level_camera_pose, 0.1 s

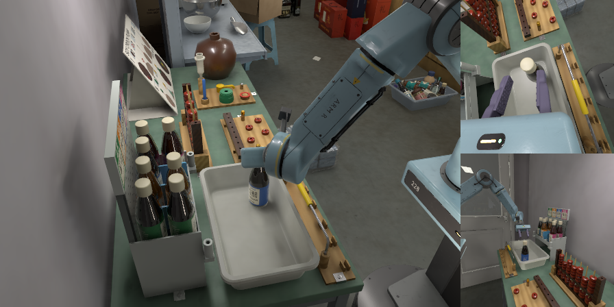R 86 533 685, -7 59 80, 100 1 8, 42. Base. Camera 726, -1 61 79, 100 2 0
R522633421493559580600501508042 B500500500

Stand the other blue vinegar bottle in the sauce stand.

R521634422
